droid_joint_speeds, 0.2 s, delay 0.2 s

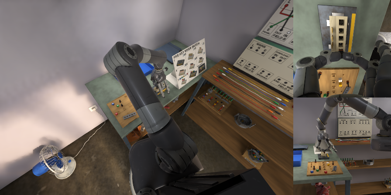R joints -25 56 -55 101 33 67 90, 587 -150 71, -8 -2 -100, -93 -35 8, 1, tips 0 -14 157, 30 95 176, 0 10 159, -30 103 173. Torso joints 771. Camera 20 134 830, 54 -18 -82, -31 -95 0

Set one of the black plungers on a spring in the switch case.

[0.01, 0.02, 0.02, 0.00, 0.03, -0.02, -0.01, 1.00, 0.000, 0.000, 0.000, 0.000, 0.000, 0.000, 0.000, 0.000, 0.000, 0.000, 0.000, 0.000, 0.000]
